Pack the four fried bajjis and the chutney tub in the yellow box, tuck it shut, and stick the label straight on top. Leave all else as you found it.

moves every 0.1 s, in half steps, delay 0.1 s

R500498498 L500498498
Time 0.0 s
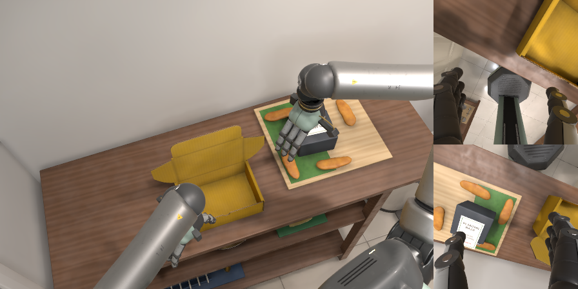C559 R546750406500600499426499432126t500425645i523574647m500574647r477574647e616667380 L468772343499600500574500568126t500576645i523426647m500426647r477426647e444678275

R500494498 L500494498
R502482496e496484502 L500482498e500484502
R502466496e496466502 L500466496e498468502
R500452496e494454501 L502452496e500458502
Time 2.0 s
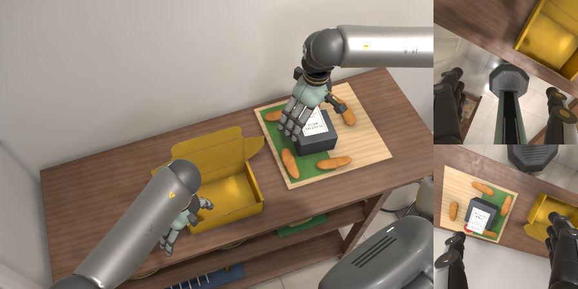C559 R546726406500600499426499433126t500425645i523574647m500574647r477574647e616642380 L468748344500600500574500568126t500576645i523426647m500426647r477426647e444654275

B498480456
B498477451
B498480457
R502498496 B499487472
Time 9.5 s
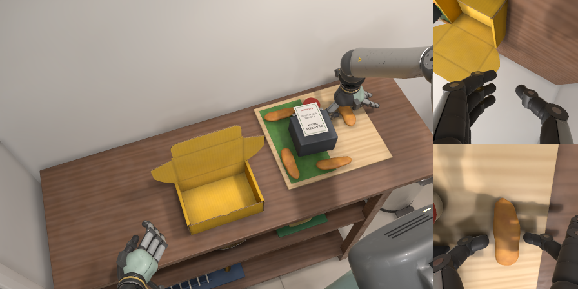C559 R592801458510599504593489534048t500467629i523600631m500533632r477600631e613679404 L441752337496550586415544471031t500525645i523477646m500477646r477477646e447709199

hold
Rt500503500m500496500
Rt500504500m500495500
Rt500506500m500495500
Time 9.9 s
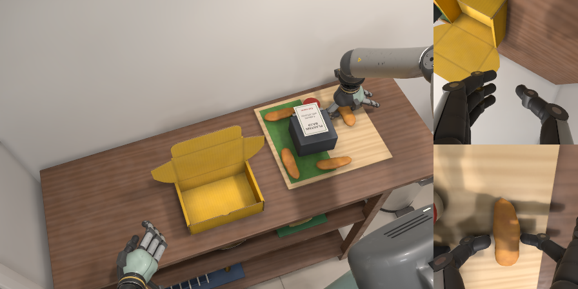C559 R591801458510599504593489534040t500470629i523602629m500528631r477602629e613679404 L441752337496550586415544470031t500525645i523477646m500477646r477477646e447709199

Rm500495500
Rt500499500m500498500
Rt500500499i500499501m500496498r500499501
Rt500501499i500495504m500494497r500495504
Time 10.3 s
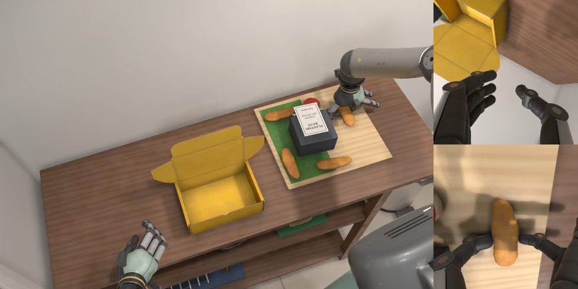C559 R592801458511599504593489534034t500473629i523602629m500525631r477603629e613679404 L441752337496550586415544471031t500525645i523477646m500477646r477477646e447709199

Rt500502499i500494505r500494505
Rt500503499i500494505r500494505
Rt500504499i500494505m500495499r500494505
Ri500494505r500494505
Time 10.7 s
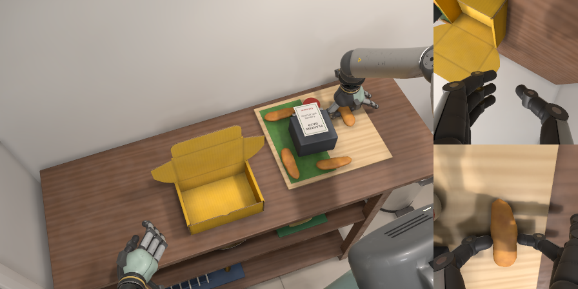C559 R592801458511599504593489534033t500472628i523597634m500523630r477597634e613679404 L441752337496550586415544471031t500525645i523477646m500477646r477477646e447709199

Rt500505499i500494504m500494498r500494504
R502496500m500493498
R502490500t500506498m500492497
R502480500500500502500i500495503m500491497r500495503e514496499
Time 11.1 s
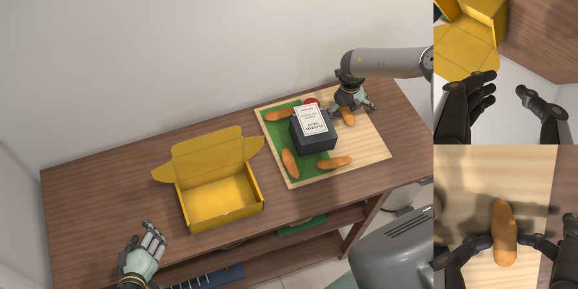C559 R592801458511599504593489534031t500473629i523590639m500522630r477590639e613679404 L441752337496550586415544471031t500525645i523477646m500477646r477477646e447709199

R502468498t500506498i500493504r500493504e524494498
R504448498499500506500e527476492
R504422498497502510500i500494503r500494503e529458485
R494406482497520512500e540450478
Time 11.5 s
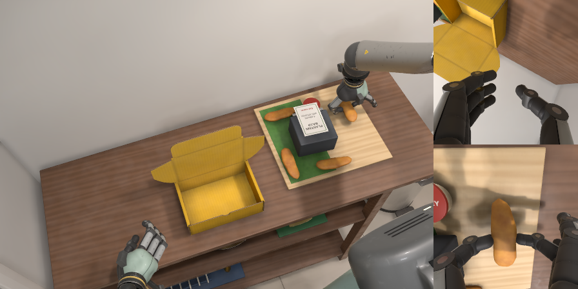C559 R592792458507600503594492534030t500473629i523584643m500521630r477584642e618676403 L441752337496550586415544471031t500525645i523477646m500477646r477477646e448708199

R484408453497550512500i500496502r500496502e554456475
R473434428497576508500e554474479
R466468417498592504500i500497501m500493498r500497501
R464492413500596502500
